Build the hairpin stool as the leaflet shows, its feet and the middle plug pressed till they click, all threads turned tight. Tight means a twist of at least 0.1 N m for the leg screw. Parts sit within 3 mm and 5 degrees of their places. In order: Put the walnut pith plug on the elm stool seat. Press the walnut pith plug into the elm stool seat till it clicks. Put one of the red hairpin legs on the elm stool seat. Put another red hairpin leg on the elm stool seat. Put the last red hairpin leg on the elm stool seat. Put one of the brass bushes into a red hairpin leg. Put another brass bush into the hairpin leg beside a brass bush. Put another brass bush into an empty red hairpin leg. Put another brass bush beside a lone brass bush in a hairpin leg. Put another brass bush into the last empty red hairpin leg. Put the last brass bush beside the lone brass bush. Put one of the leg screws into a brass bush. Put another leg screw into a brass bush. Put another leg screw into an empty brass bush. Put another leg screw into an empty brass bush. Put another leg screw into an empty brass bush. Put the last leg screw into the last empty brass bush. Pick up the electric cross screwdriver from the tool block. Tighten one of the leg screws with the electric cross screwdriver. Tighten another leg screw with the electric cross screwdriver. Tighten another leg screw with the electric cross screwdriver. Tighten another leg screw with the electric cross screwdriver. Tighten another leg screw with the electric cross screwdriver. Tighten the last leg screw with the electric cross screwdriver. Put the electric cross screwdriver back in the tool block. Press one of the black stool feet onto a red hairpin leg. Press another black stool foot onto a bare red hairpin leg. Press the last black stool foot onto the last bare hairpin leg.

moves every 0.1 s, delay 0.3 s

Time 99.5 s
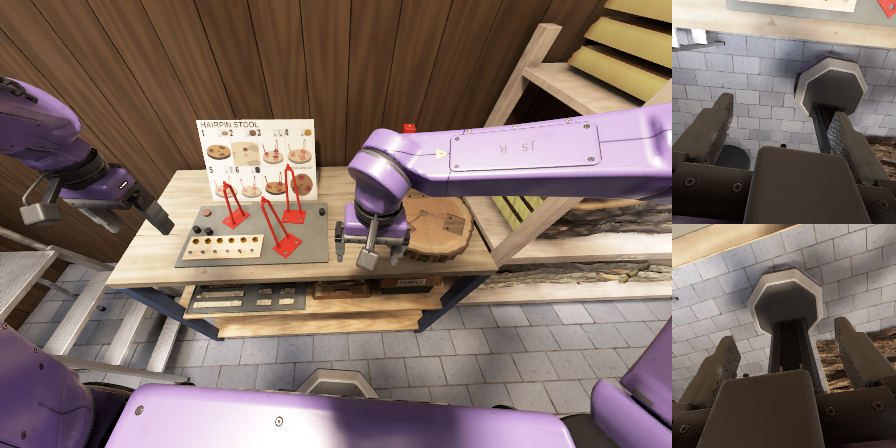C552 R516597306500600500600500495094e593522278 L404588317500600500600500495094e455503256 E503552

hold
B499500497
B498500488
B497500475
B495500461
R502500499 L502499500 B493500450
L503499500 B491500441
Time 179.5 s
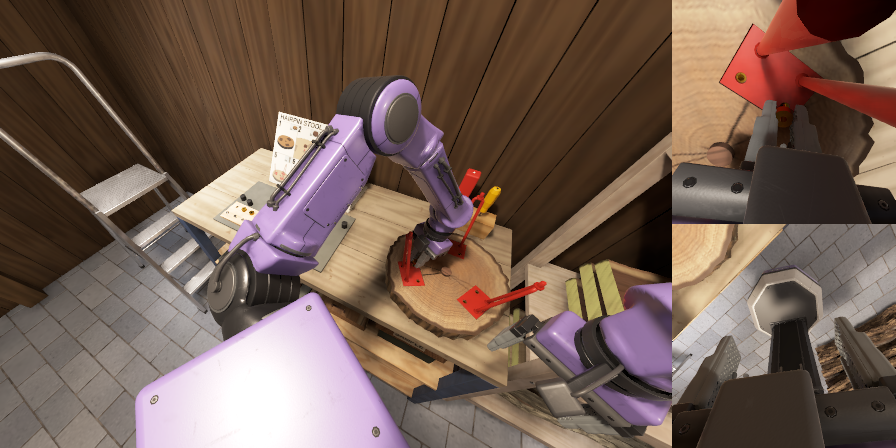C549 R572598262500600500554500416094e593523183 L562649341488599494454500589017e515533328 E558549

L499504501
L499502502
L501502502
L502502500
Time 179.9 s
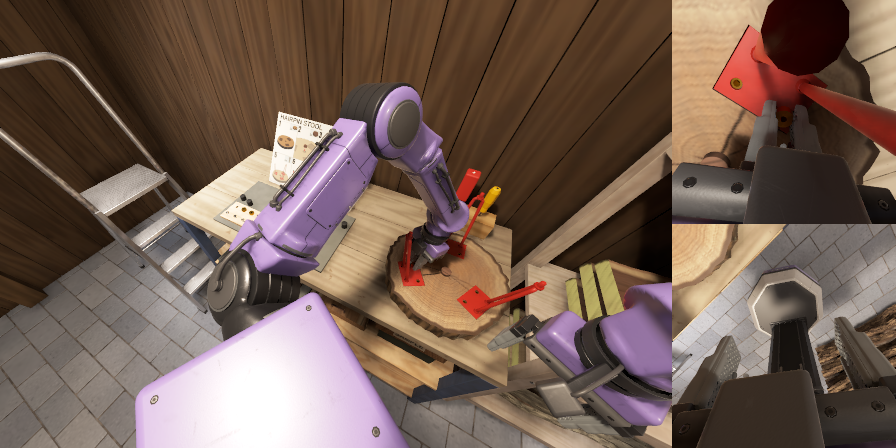C549 R572598262500600500554500416094e593523183 L562652341488599494454500589017e516534328 E558549

L502502500500500499500
L501502502501500498500
L500502501503500494500
L499502500504500491500e490492503
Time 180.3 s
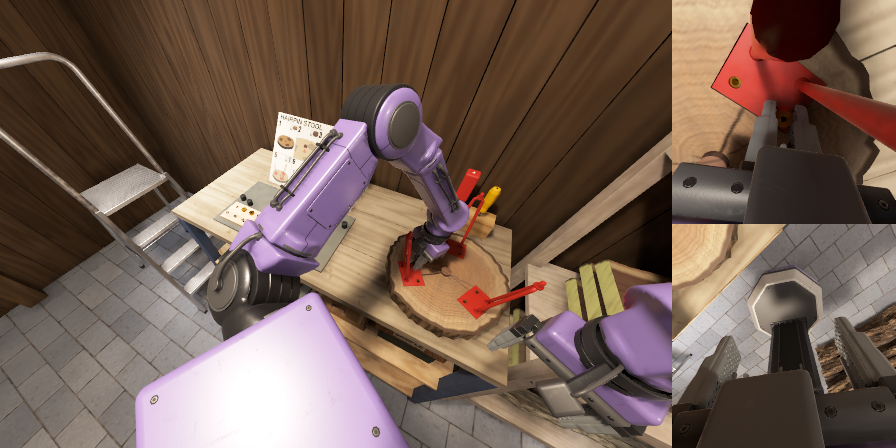C549 R572598262500600500554500416094e593523183 L562652342487599494454500589017e516534329 E558549

hold
L499502499502500496500
hold
hold
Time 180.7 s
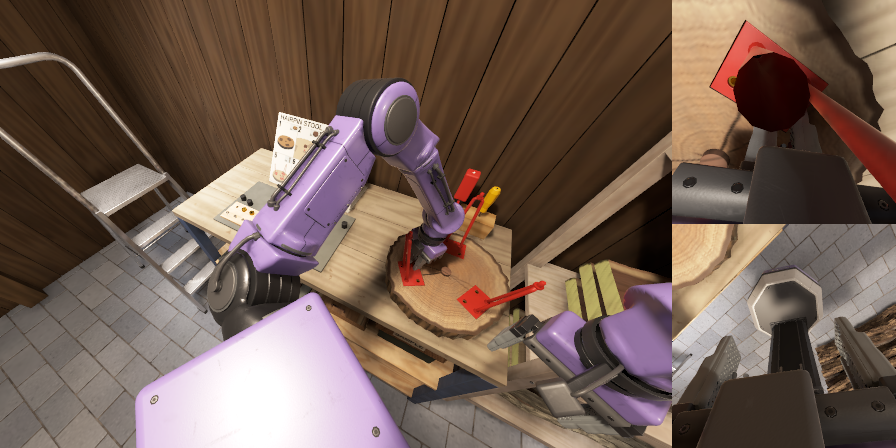C549 R572598262500600500554500416094e593524183 L562653342495600497454500589017e515533329 E558549

hold
L500501500499500501513
hold
L500501500
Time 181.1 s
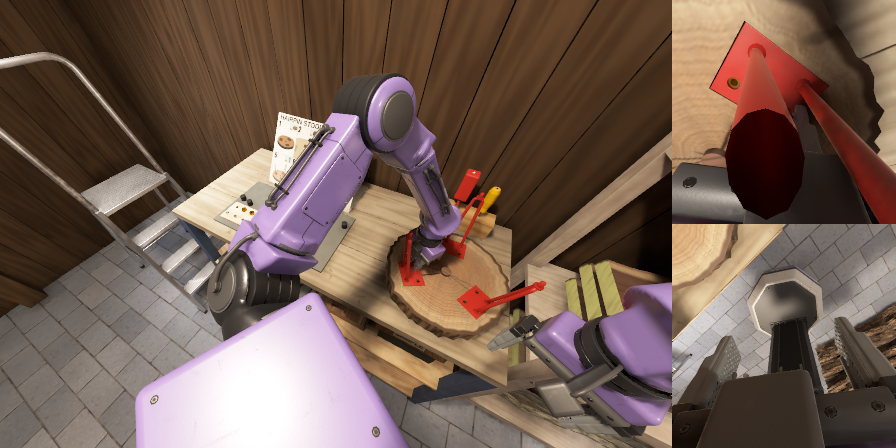C549 R572598262500600500554500416094e593524183 L562653342497600499454500589017e513532329 E558549

hold
L500497500
L498483501500499500500
L495464505501496500500
L486448514501488500500
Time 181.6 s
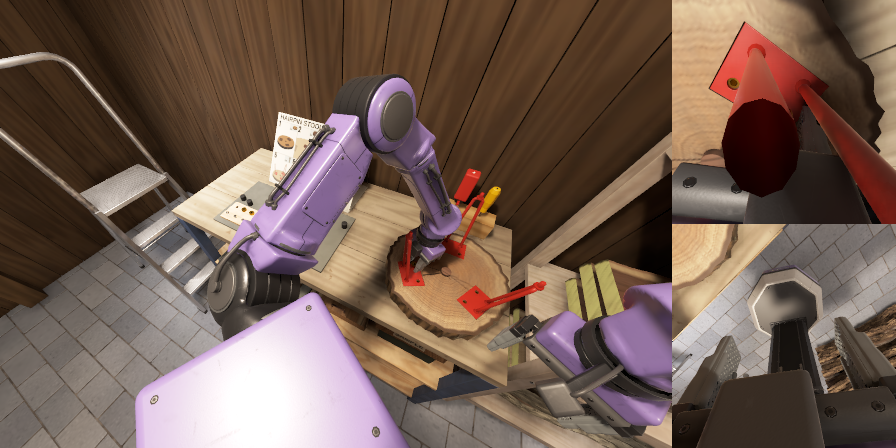C549 R572598262500600500554500416094e593524183 L562653342497600498454500589030e514532329 E558549

L476443526501479500500
L467453540501470500500
L462469552501464500500
L458487560501460500500
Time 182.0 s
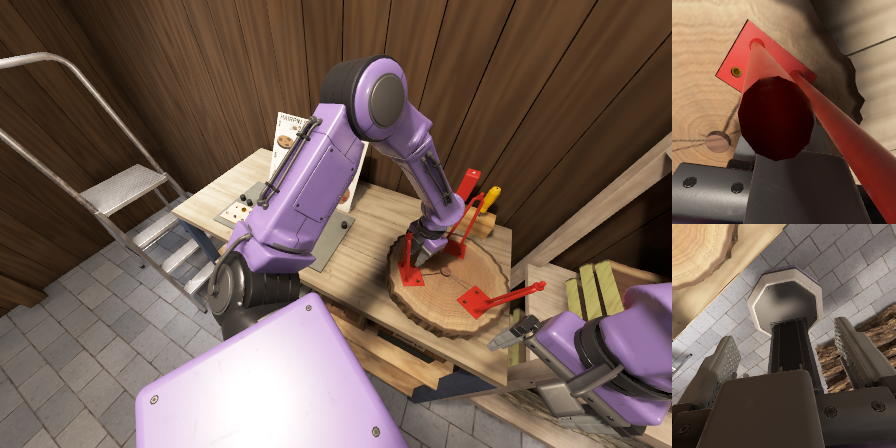C549 R572598262500600500554500416094e592524183 L559640344497600499447499585030e504523327 E558549

L455498563501459500500
L450504561502459500500
L446506559502459500500e485506512
L441507553502460499500e484506511
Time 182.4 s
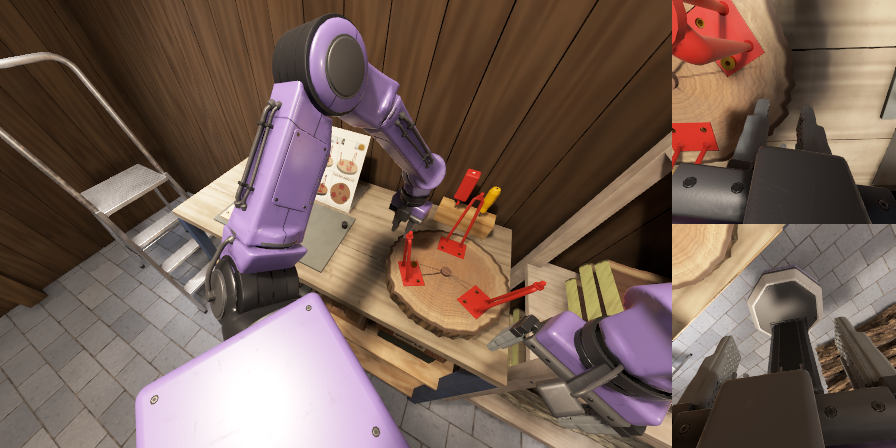C549 R572598262500600500554500416094e593524183 L546630362499600499416499554030e493519329 E558549

L437507549502460499500
L433507543502460499500
L430507539501460500500
L427507532501460500500
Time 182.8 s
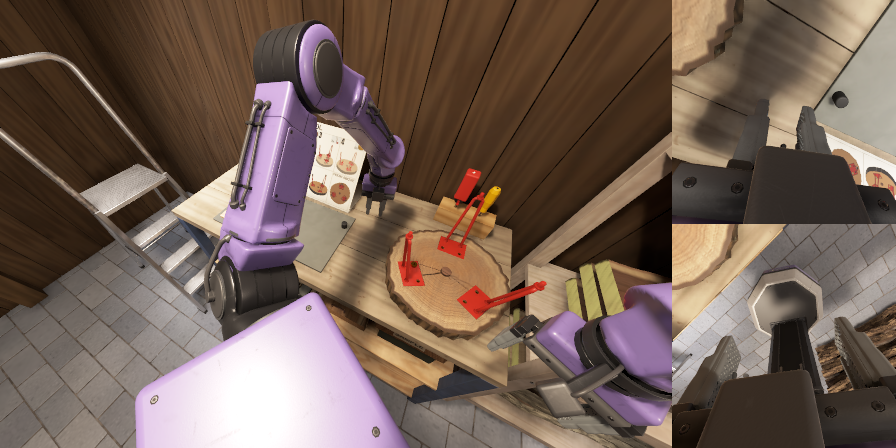C549 R572598262500600500554500416094e593523183 L529632380499600499401500513030e488521333 E558549

L426506525501459499500
L425507517501459499500
L425506511501459499500
L427506506500459499500e482502502
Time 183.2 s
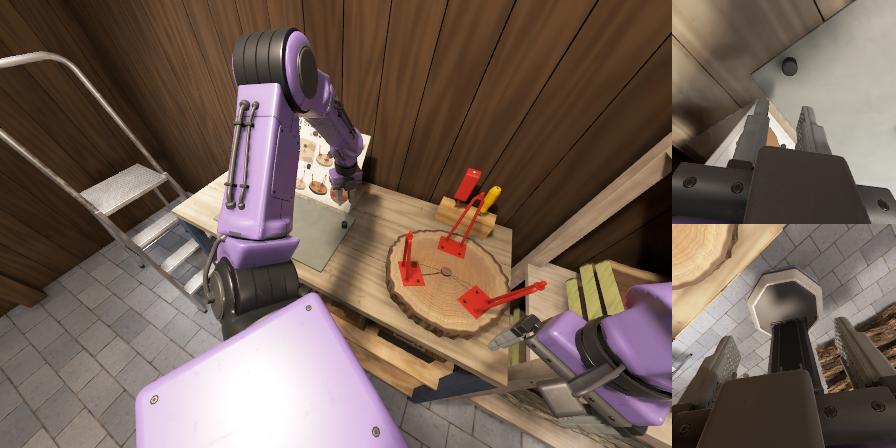C549 R572598262500600500554500416094e593523183 L501634395501600501409501459030e478523337 E558549

L429506503500459499500
L431506502500459499500
L432506503500459499500e486507506
L433506505500459499500e489511509
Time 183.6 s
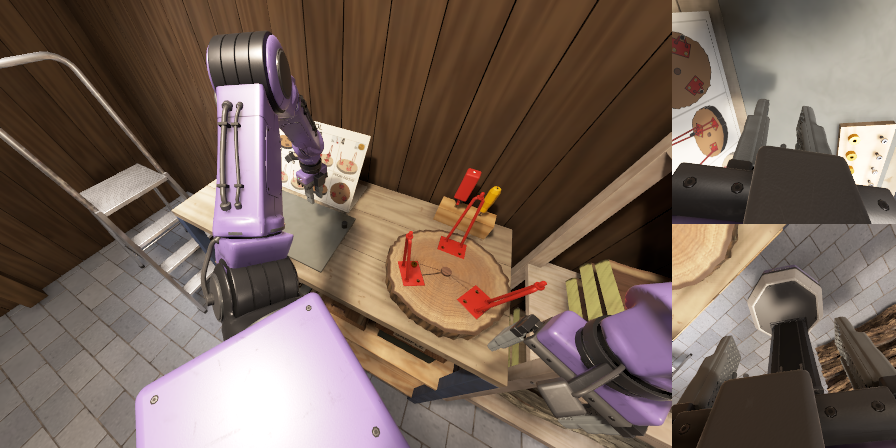C549 R572598262500600500554500416094e593523183 L475636399502600502441503419030e470523338 E558549

L433506509500459498500e487516512
L432507511499459498500e485522515
L431508513499459498500e485527517
L431509514499460498500e481532517
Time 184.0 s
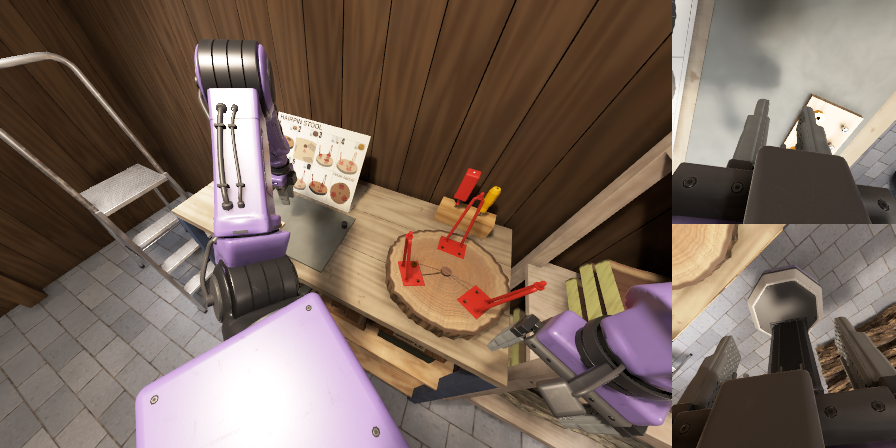C549 R572598262500600500554500416094e593524183 L451639400503600503488503401030e465527340 E558549

L432511514500461498500
L438514512500464499500
L448517509499469499500
L465521506499479499500
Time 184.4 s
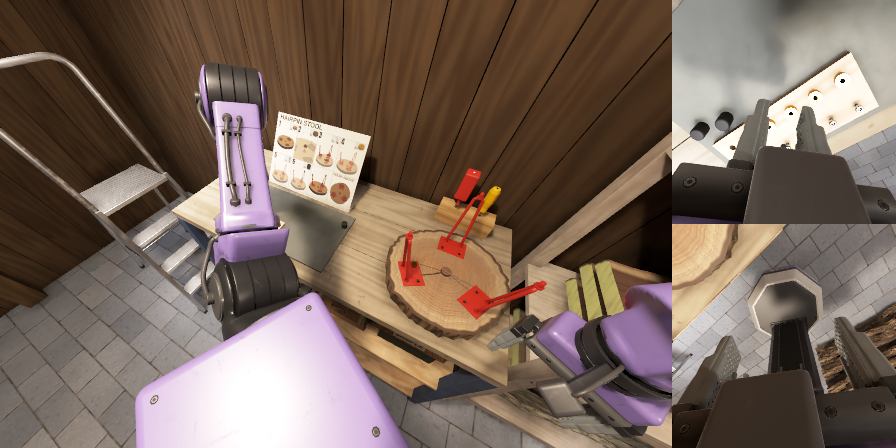C549 R572598262500600500554500416094e593523183 L429641404505600503532502405030e460534345 E558549

L482523504500489500500
L493517502
hold
hold
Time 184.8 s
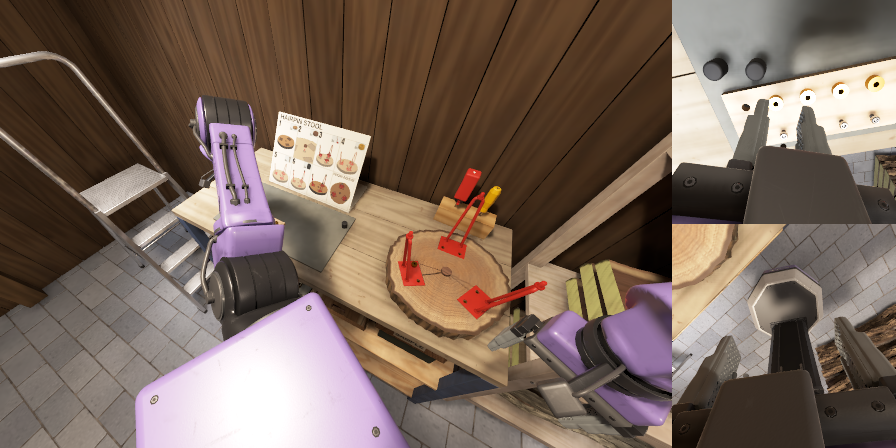C549 R572598262500600500554500416094e593523183 L409648408506600504567499426030e449549349 E558549

hold
hold
L500507498500500499500
L500513497
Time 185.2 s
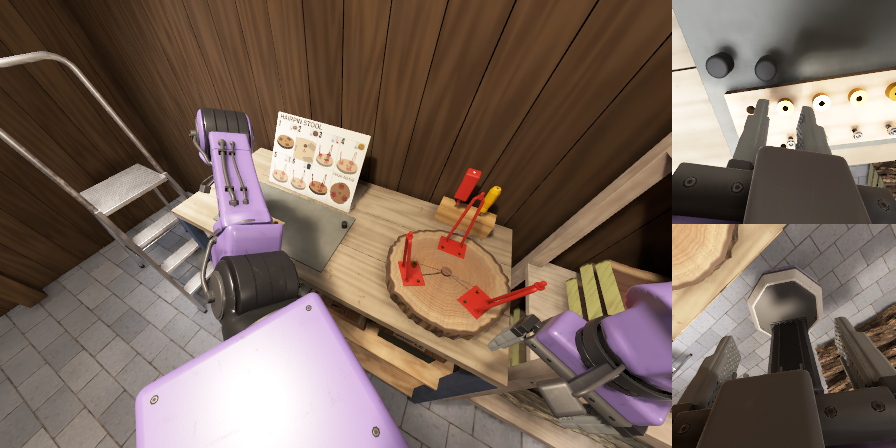C549 R572598262500600500554500416094e593523183 L408651408505600505568500427030e448551349 E558549

L499517496
L499515497
L499512498
L500508499
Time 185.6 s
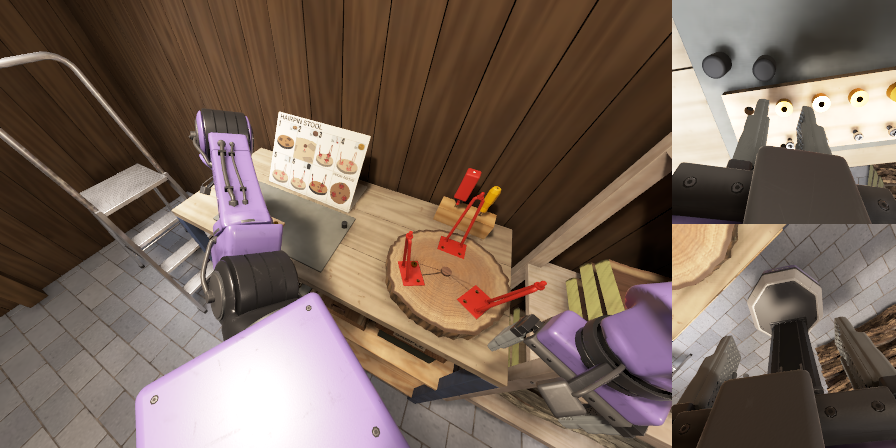C549 R572598262500600500554500416094e593523183 L408653408505600505568500427030e448552349 E558549

L500505500
hold
hold
hold
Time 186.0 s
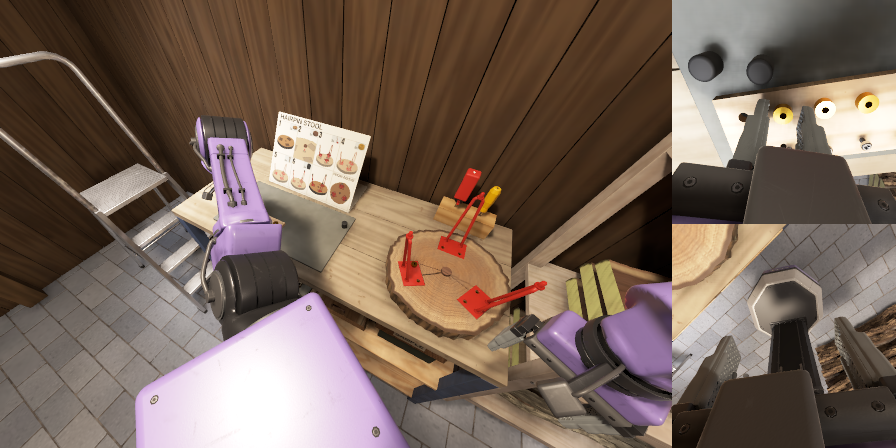C549 R572598262500600500554500416094e593523183 L408658407506600504568499427030e446554350 E558549

L500499499501500500471
hold
hold
L500500500
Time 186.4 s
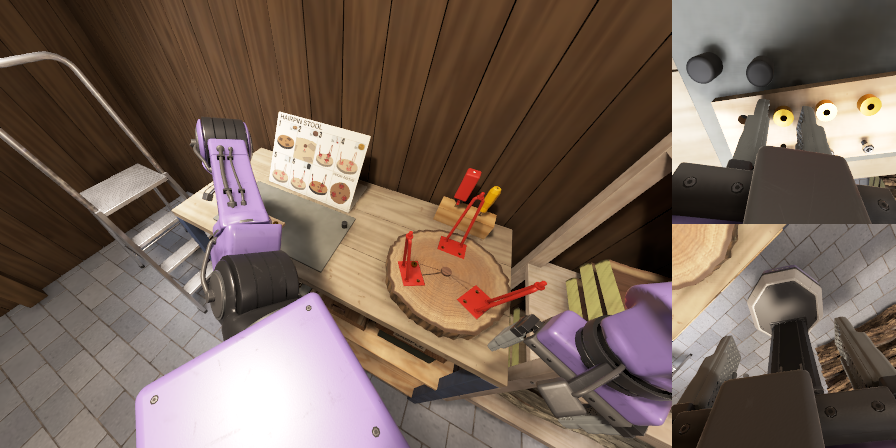C549 R572598262500600500554500416094e593523183 L408658407506600505568500427030e446555350 E558549

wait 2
L506484497500503501500
L513468493500508501500
L531458484500520502500
L546458475500530503500
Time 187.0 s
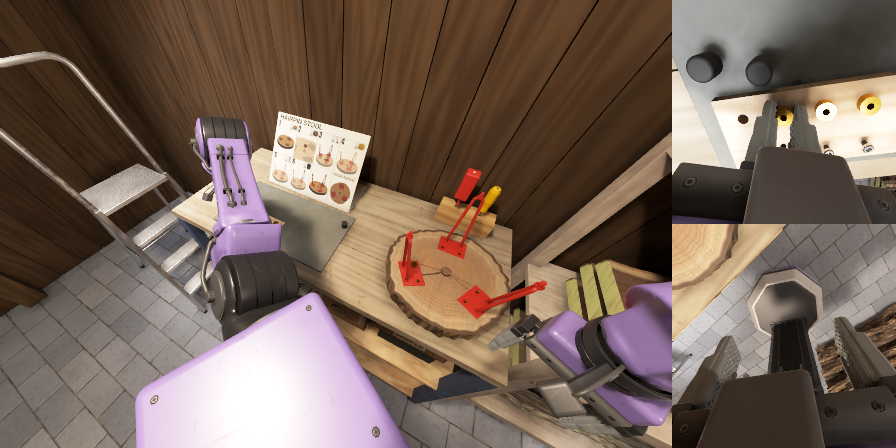C549 R572598262500600500554500416094e593523183 L408658407506600505568500427017e446554350 E558549

L558463469499538504500
L561468468499541504500
L562472469498542504500
L561474472498542504500
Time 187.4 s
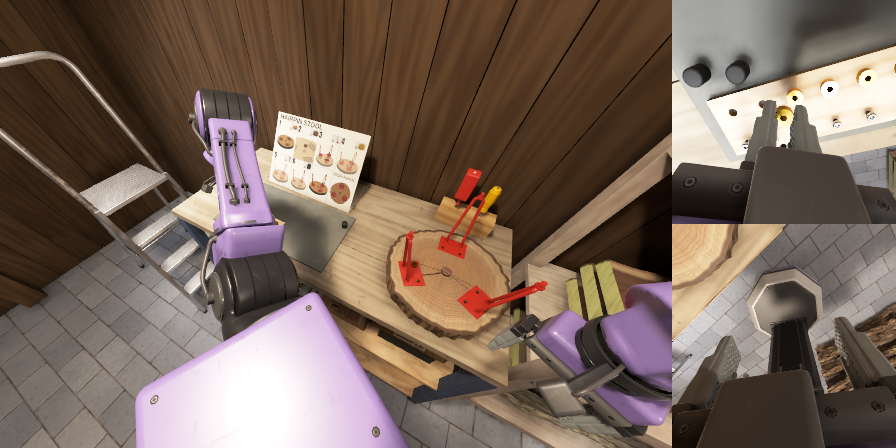C549 R572598262500600500554500416094e593523183 L419645401503600505547503412017e458535345 E558549

L561476476498543504500e533467472
L562477481498543504500e531473473
L563477486497542503500e529478475
L565476491497542503500
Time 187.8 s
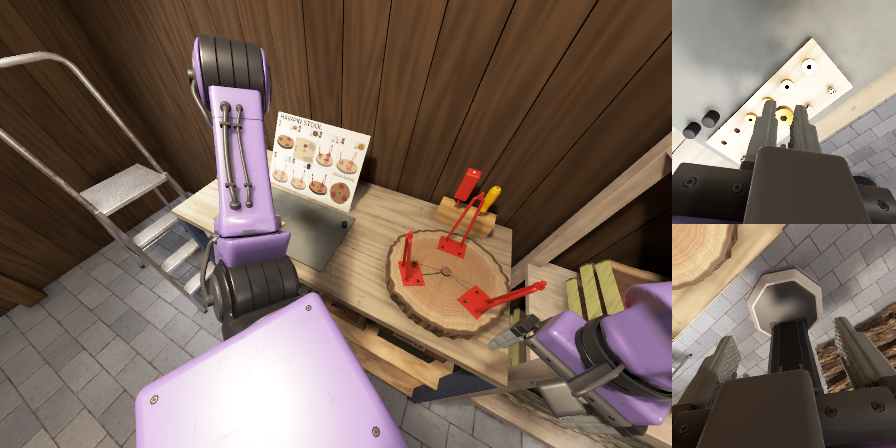C549 R572598262500600500554500416094e593523183 L438636392500600503505503400017e466523337 E558549

L567475493497542503500
L570474492497542503500
L572473489496541503500
L573472485496541502500e519490476
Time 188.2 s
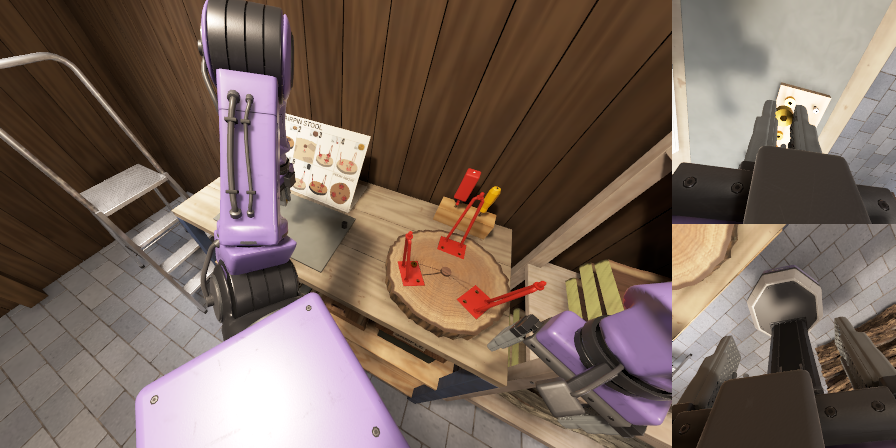C549 R572598262500600500554500416094e593523183 L463627387496600501450499414017e479513326 E558549

L573472480495540502500
L572472476495538502500
L570472471495537502500
L569472467495537501500
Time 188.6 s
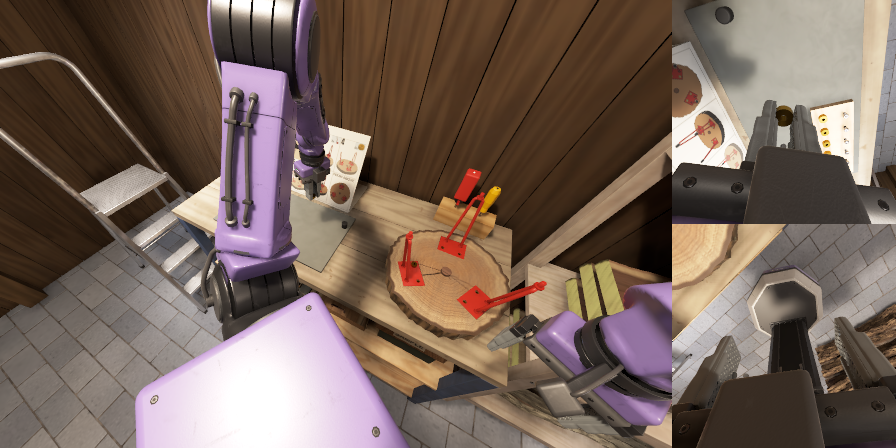C549 R572598262500600500554500416094e593523183 L488617383493600500414494449017e487509317 E558549

L566472462495537501500e507493478
L564471458494537501500e506494479
L560471453494538501500e504495481
L558472449493539501500e501496484
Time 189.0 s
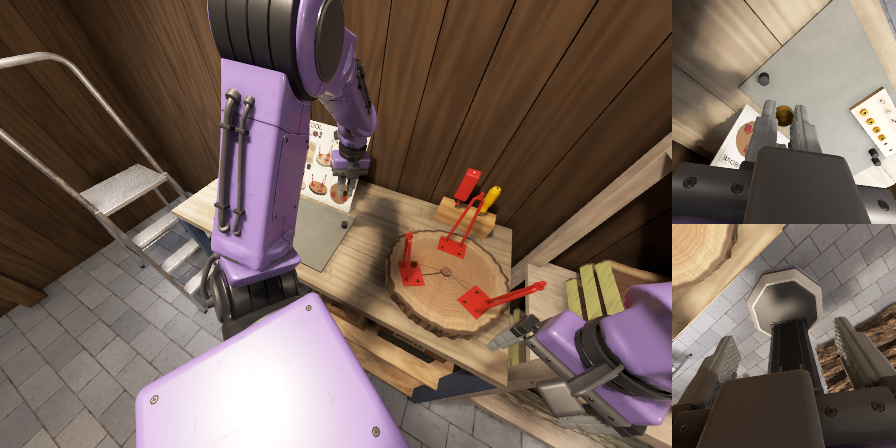C549 R572598262500600500554500416094e593523183 L513608373489599499401489493017e490506309 E558549

L553473446493540501500e500496487
L549475445492540501500e501498490
L544482445491541501500
L541492448491540501500
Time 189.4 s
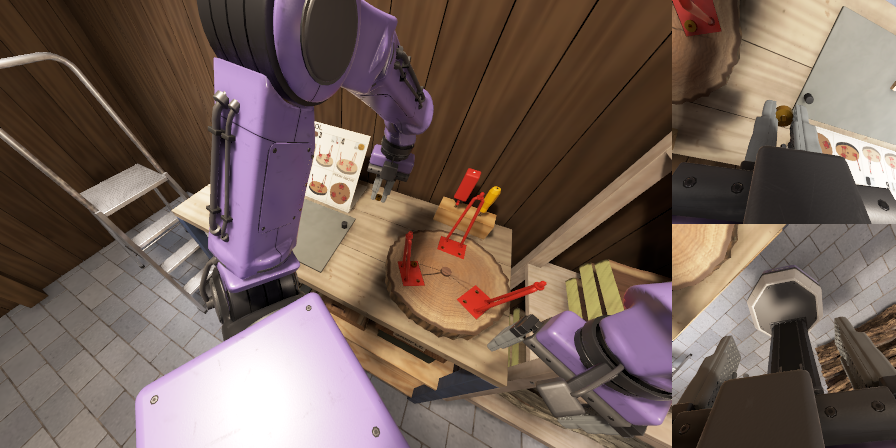C549 R572598262500600500554500416094e592523183 L531599359487599498406488533017e491505303 E558549

L538513455492537501500
L534534464493531501500e520514525
L528556475494524500500e523522539
L522569485495516499500
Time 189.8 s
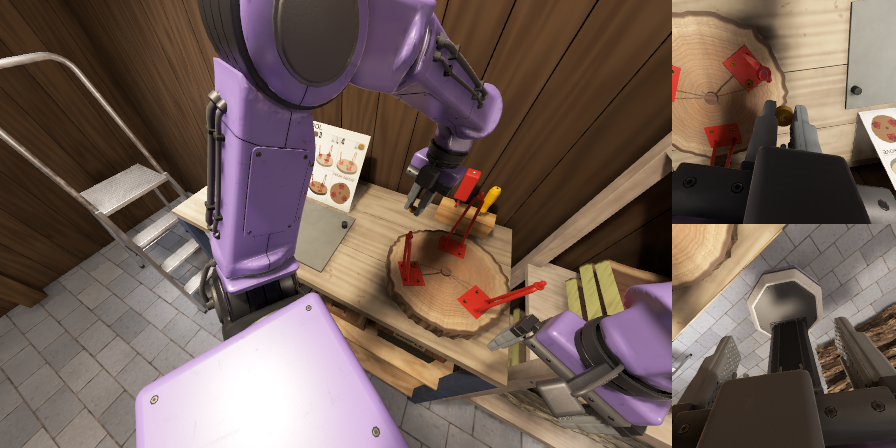C549 R572598262500600500554500416094e593523183 L549593339482598496438492578017e494505302 E558549

L516577491496511499500
L512579494498508499500e535535529
L509575494499506499500e533537526
L508568495499505499500e530536520
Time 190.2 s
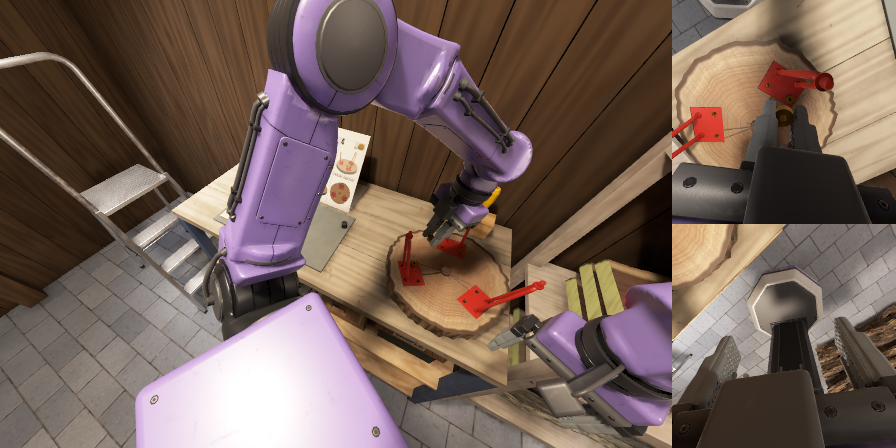C549 R572598262500600500554500416094e592523183 L559612330480598495463498593017e504514313 E558549

L505555497
L503541499
L501524500
L500511500500500499500
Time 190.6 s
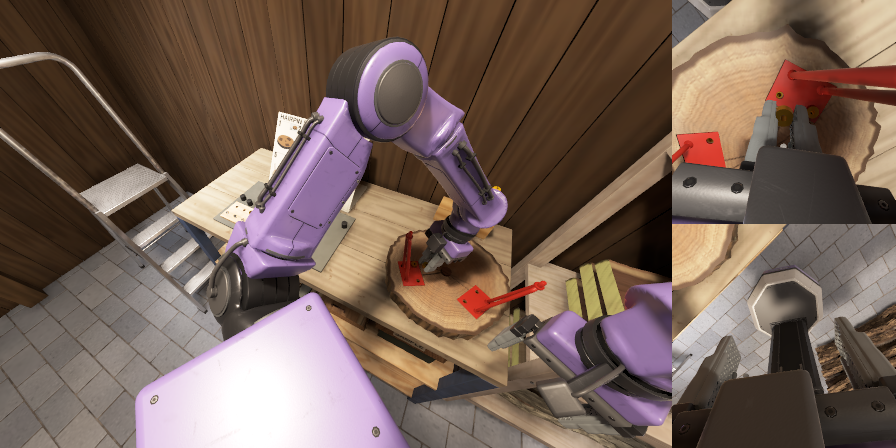C549 R572598262500600500554500416094e592523183 L562635328479598494469499595017e513523320 E558549

hold
hold
hold
L500506500
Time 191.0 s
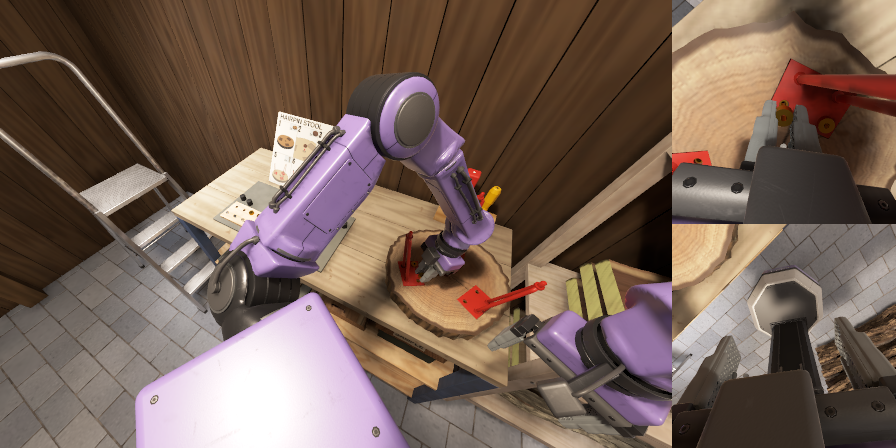C549 R572598262500600500554500416094e592523183 L563646328480598494471500596017e518530322 E558549

L499512500
L499515500
L499512500
L500509500
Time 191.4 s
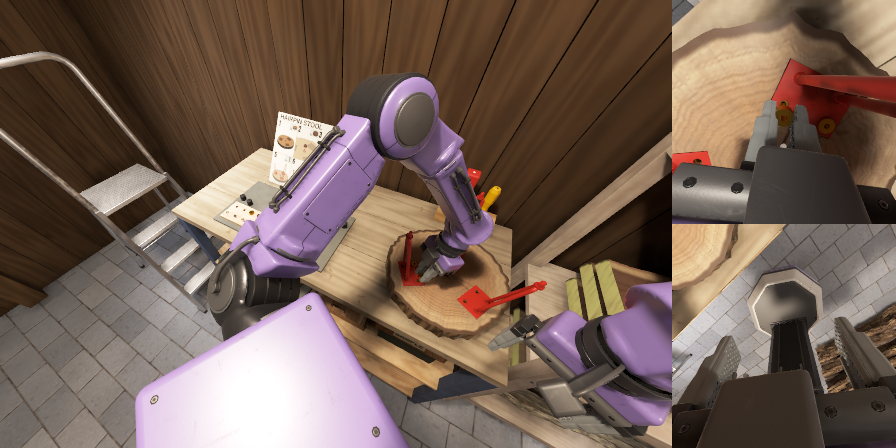C549 R572598262500600500554500416094e593523183 L563646328480598494471500596017e518530322 E558549

L500506499
L500504501
L500502503
L501501502e498504507
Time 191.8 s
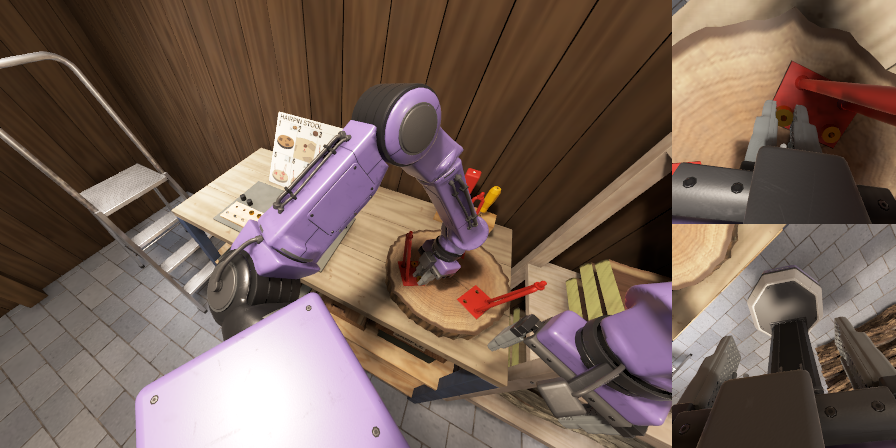C549 R572598262500600500554500416094e592523183 L562651328480598494471500596017e520533323 E558549

L502500499e497504508
L502500500
L501500501500500498500
L500501501502500494500
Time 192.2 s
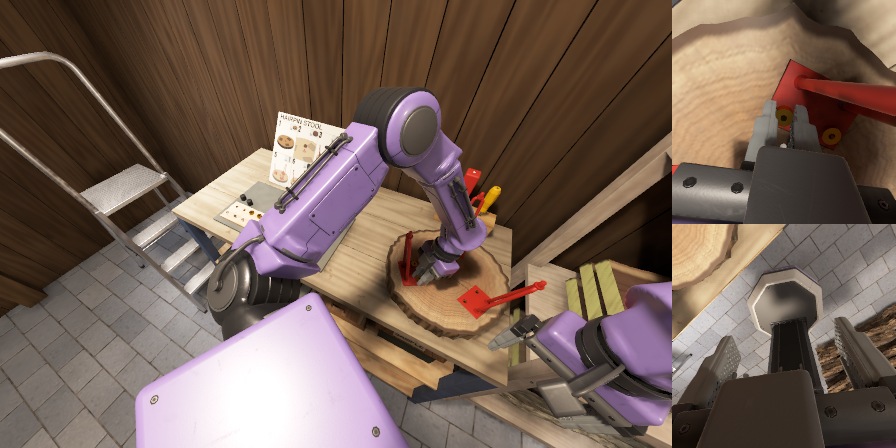C549 R572598262500600500554500416094e593523183 L563652328480598494471500596017e520534325 E558549

L499501500503500490500
L499501499
L499501499501500496500
hold
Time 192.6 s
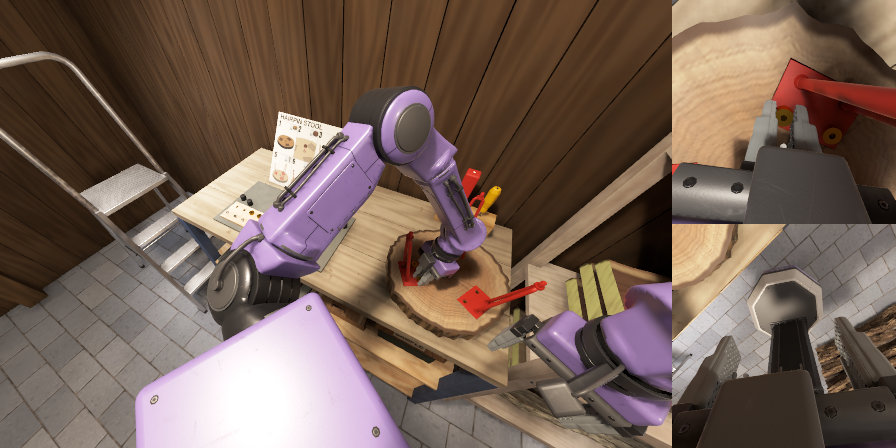C549 R572598262500600500554500416094e593523183 L563652328483598495471500596017e519534325 E558549

L500500500
hold
L500500500500500500513
hold
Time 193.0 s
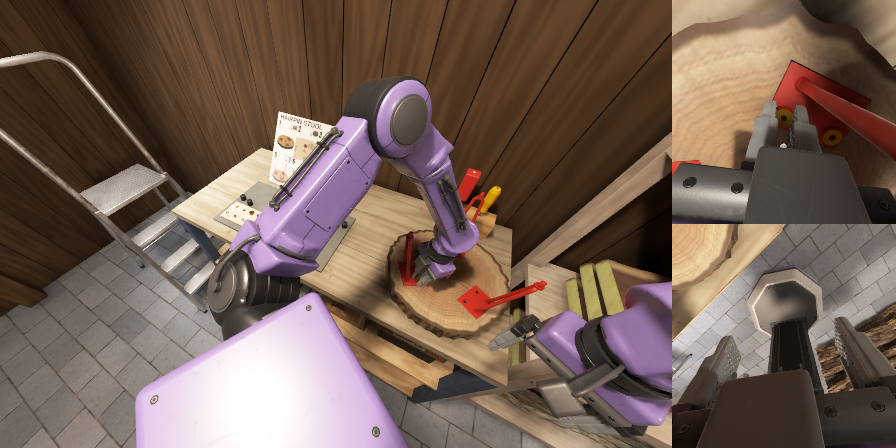C549 R572598262500600500554500416094e593523183 L563652328490599497471500596017e517531325 E558549

hold
hold
L500498500
L501487503
L502475508500498500500
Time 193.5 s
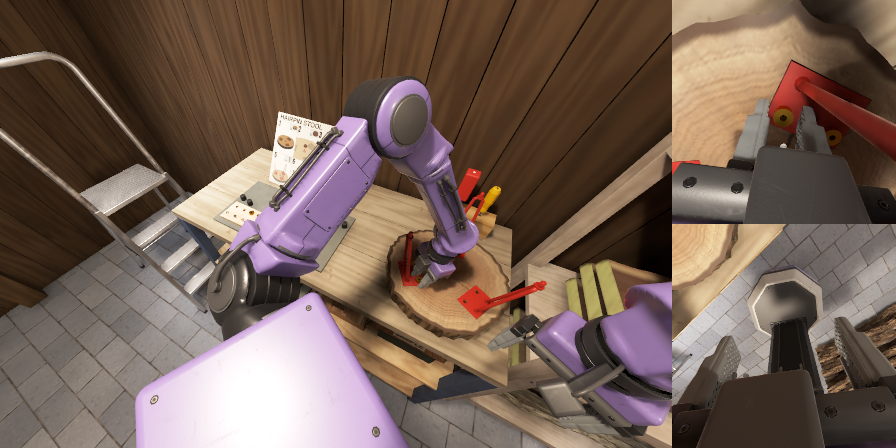C549 R572598262500600500554500416094e593523183 L563652328490599497471500596030e517531325 E558549

L502470525501492500500
L501474543502484500500
L498481560503474500500
L495486569503467500500
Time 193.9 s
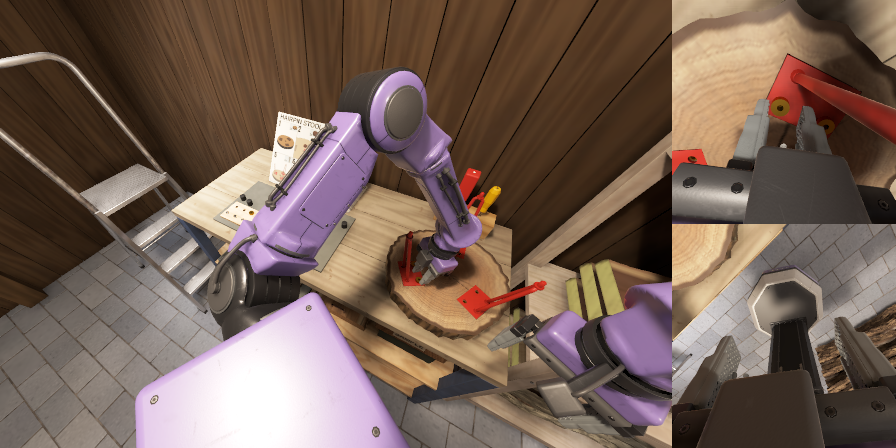C549 R572598262500600500554500416094e592523183 L563647330490599497469500595030e515529325 E558549

L489490569504462500500
L484493566504461500500e495506511
L478494561504460500500
L474495557504460500500
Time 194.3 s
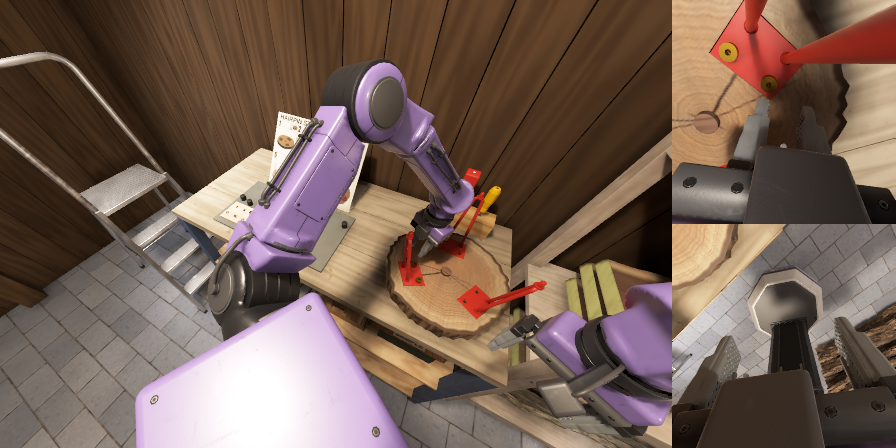C549 R572598262500600500554500416094e593523183 L562640351491600497441497581030e510529329 E558549

L468496553504460501500
L463497550504461501500
L458497547504461500500
L454497543504461500500
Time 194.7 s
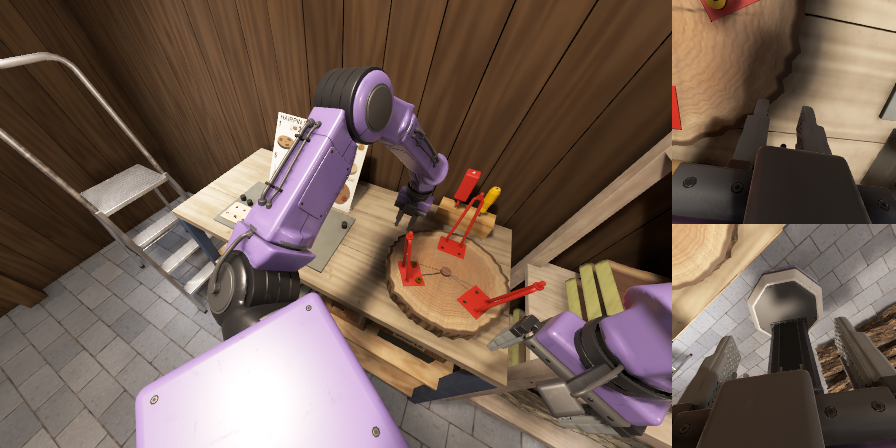C549 R572598262500600500554500416094e593524183 L554638372492600497410494543030e507531333 E558549

L449498539504460500500
L445499535503460500500
L442499530503460500500e484497505
L440499526503460500500
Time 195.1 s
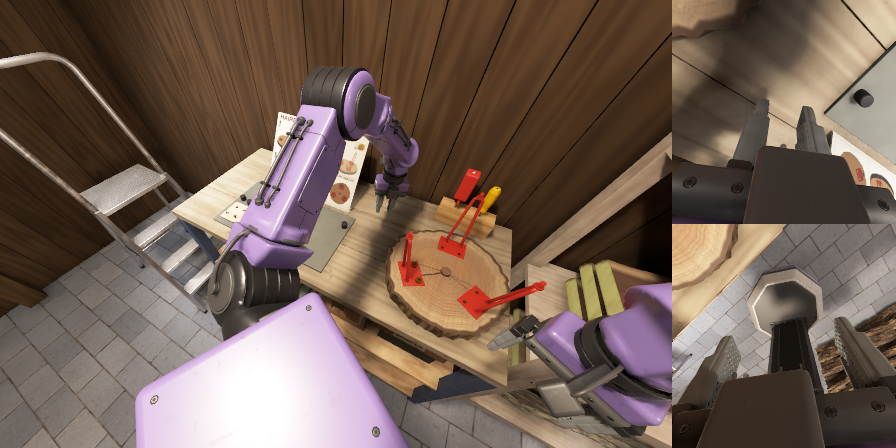C549 R572598262500600500554500416094e593524183 L537637390493600498401493489030e500532338 E558549

L438500520503461501500
L437500516503461501500
L436501511502460500500
L436501507502460500500
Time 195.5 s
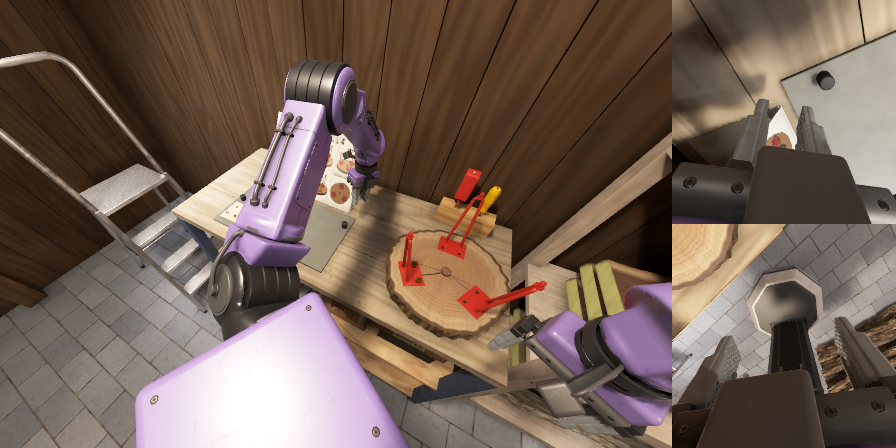C549 R572598262500600500554500416094e593523183 L515637400495600498418495443030e494530340 E558549

L436501502502460500500
L437502499502461500500
L439502495502460500500
L441503493502460500500
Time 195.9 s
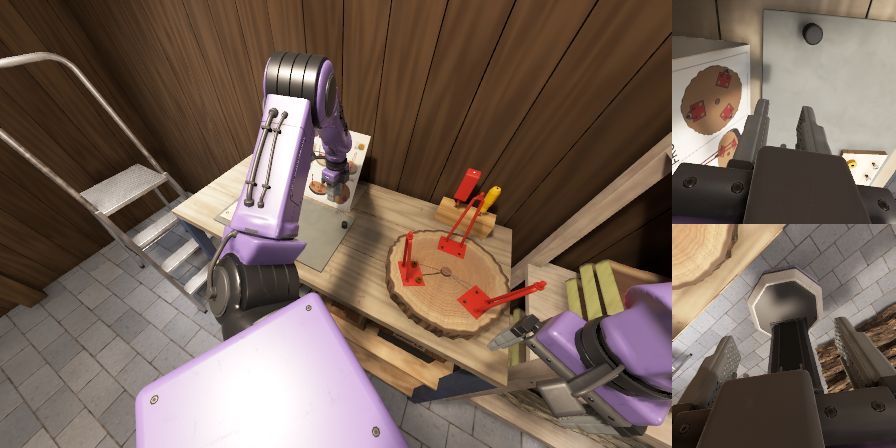C549 R572598262500600500554500416094e593523183 L496638403496600498450496414030e488529340 E558549

L443503491502460501500e490497499
L444503491502461500500e491499500
L446503491501461500500e490501502
L447503494501460500500
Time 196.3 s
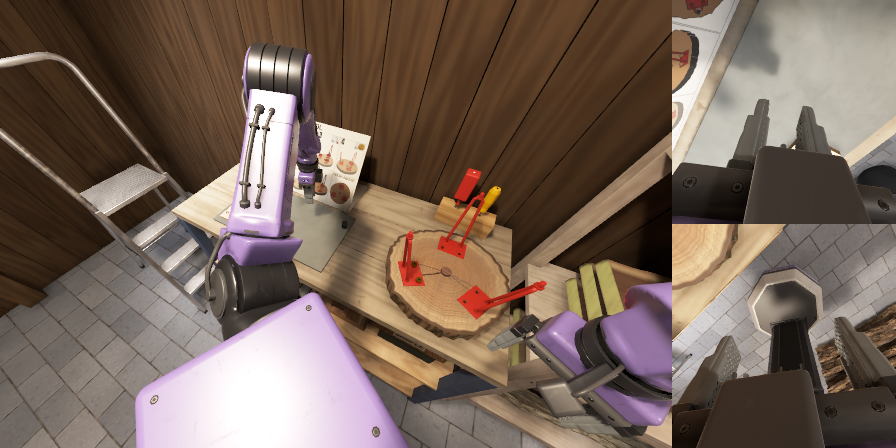C549 R572598262500600500554500416094e593523183 L471638401497600499503499400030e480526340 E558549

L447504497501460500500
L447505500501460500500
L447506504501461500500
L447507507501461500500
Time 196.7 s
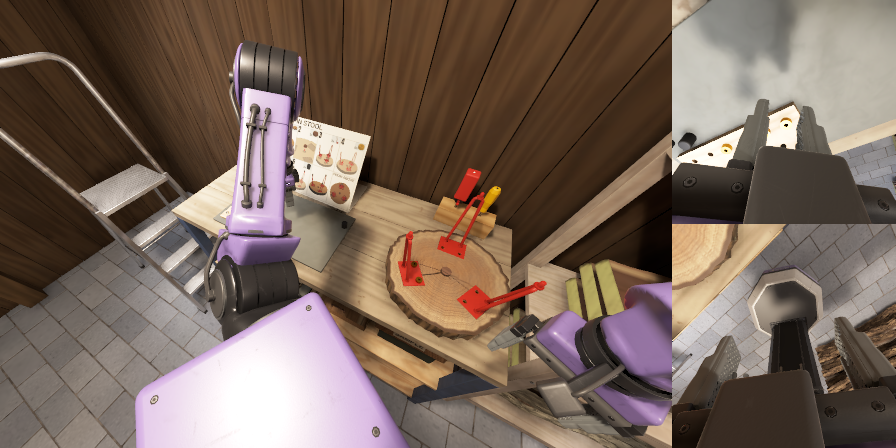C549 R572598262500600500554500416094e593523183 L452640398498600499550500414030e475527341 E558549

L447508509501461500500
L448510509501461499500
L452512509501465499500
L459515508501470500500
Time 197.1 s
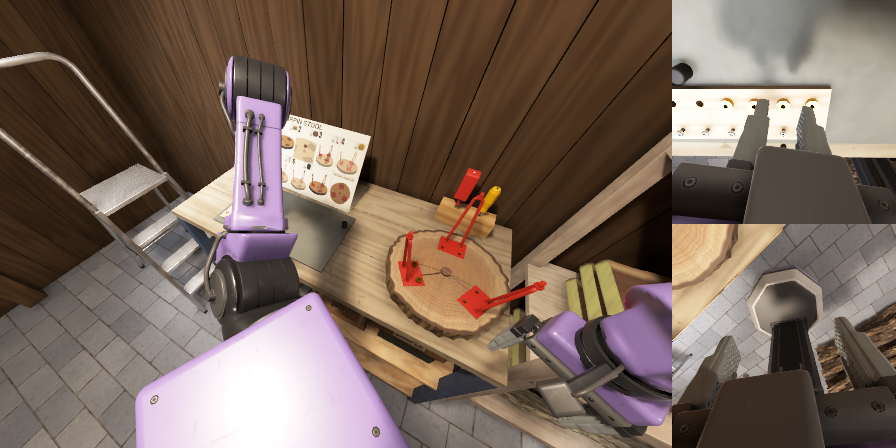C549 R572598262500600500554500416094e593523183 L433642400499600499585501447030e468533345 E558549

L472519506500479500500
L485521503500488500500
L494516501
hold
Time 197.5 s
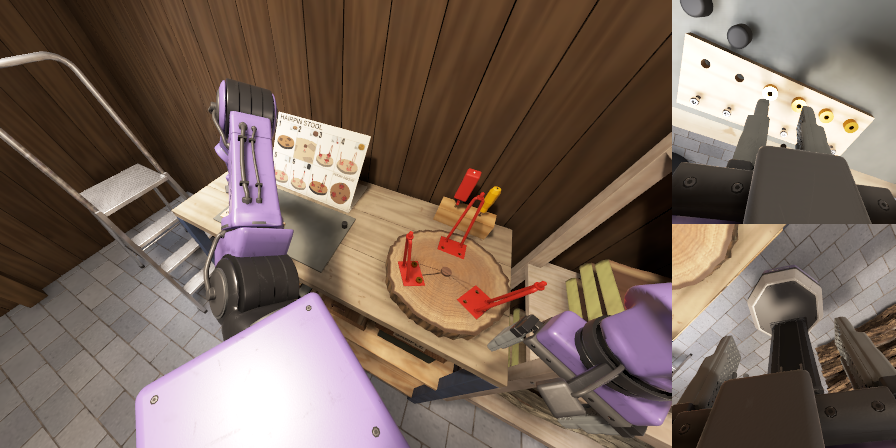C549 R572598262500600500554500416094e593523183 L420646402500600500598500480030e462540349 E558549

hold
L501500499
hold
L500502499
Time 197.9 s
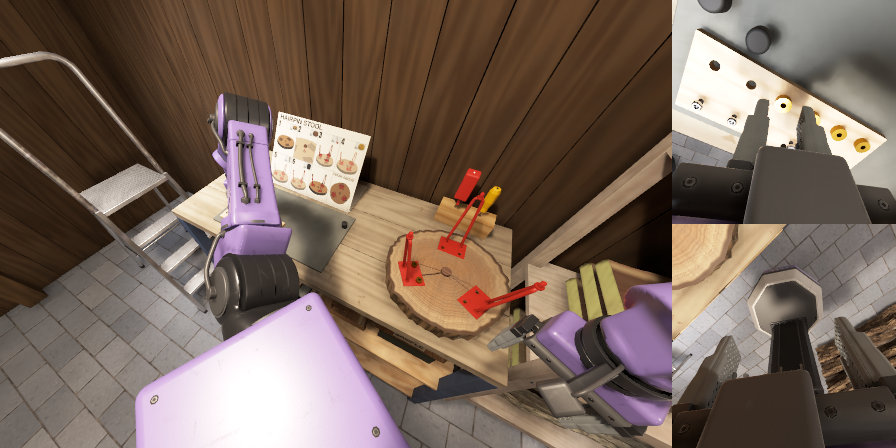C549 R572598262500600500554500416094e593523183 L417651403500600500599500487030e458546350 E558549

L500509499
L500518498501500500500
L500520498
L499517499
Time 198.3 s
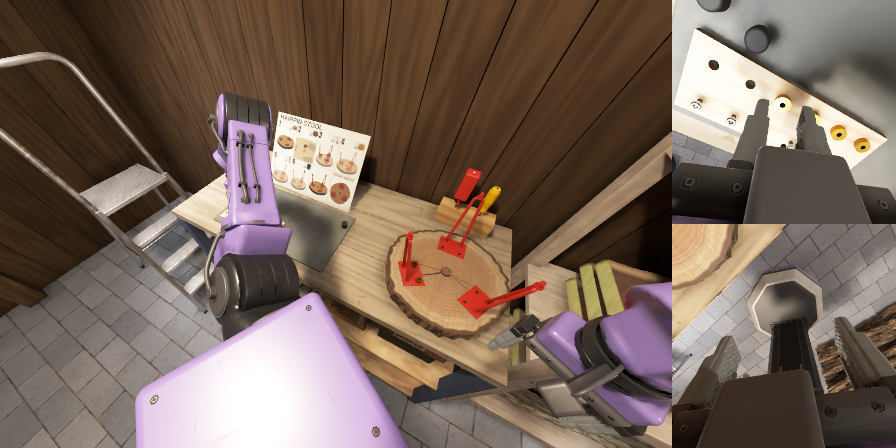C549 R572598262500600500554500416094e593523183 L417652403500600500599500487030e458546351 E558549

L500510499
hold
hold
hold
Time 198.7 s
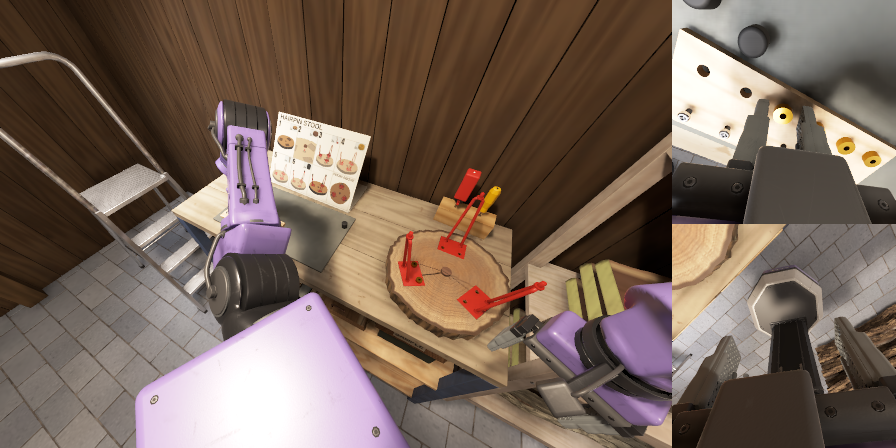C549 R572598262500600500554500416094e593523183 L417658402500600500599500487030e457549351 E558549

L500499500500500501470
hold
hold
L500500500
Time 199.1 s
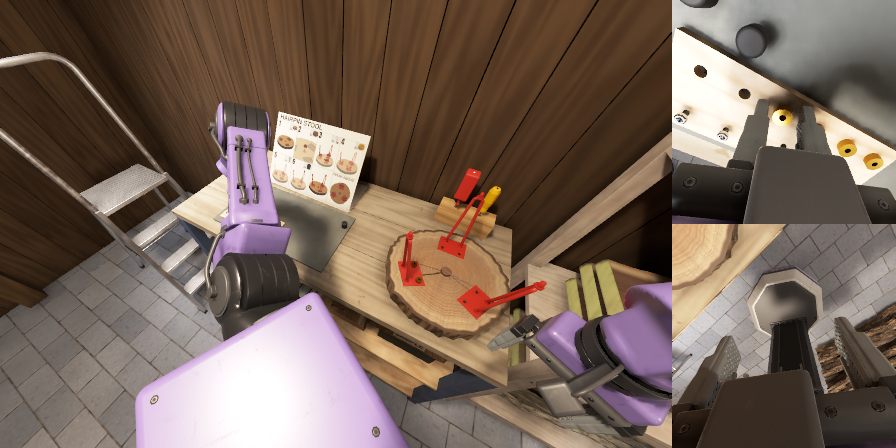C549 R572598262500600500554500416094e593523183 L417659402500600501599500487028e457549352 E558549

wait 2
L506485499
L514470496500501499500e518476494
L534461491501502499500
L553464485501503499500
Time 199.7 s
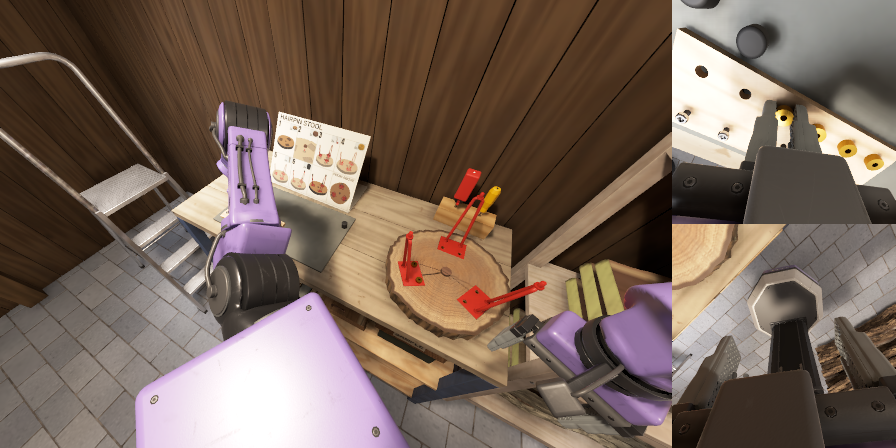C549 R572598262500600500554500416094e593523183 L417659402499600500599501487017e458549351 E558549

L568472482501504499500
L574479480501505499500
L577484480501505499500
L578486481501505499500
